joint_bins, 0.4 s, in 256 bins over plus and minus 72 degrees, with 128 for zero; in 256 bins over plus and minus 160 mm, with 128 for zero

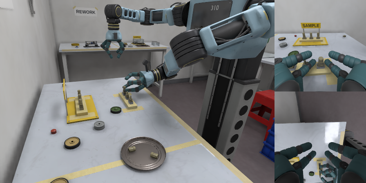R joints 69 79 -67 116 88 -94 -143, 412 -349 155, 0 0 -100, -100 3 0, 34, tips 19 -25 110, 19 25 110, -19 20 131, -19 -19 131. L joints 69 -14 -125 92 -1 -104 -147, 418 -121 64, 97 -8 -24, -9 -100 0, 34, tips 19 25 110, 19 -25 109, -19 -19 131, -19 20 131. Torso joints 685. Base. Camera 647 564 343, -36 -85 -40, -93 37 4

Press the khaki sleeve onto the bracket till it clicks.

128 128 128 128 128 128 128 77 128 128 128 128 128 128 128 128 128 128 128 128 132 127 133 132 131 125 124 77 128 128 128 128 128 128 128 128 128 128 128 128 128 128 128 128
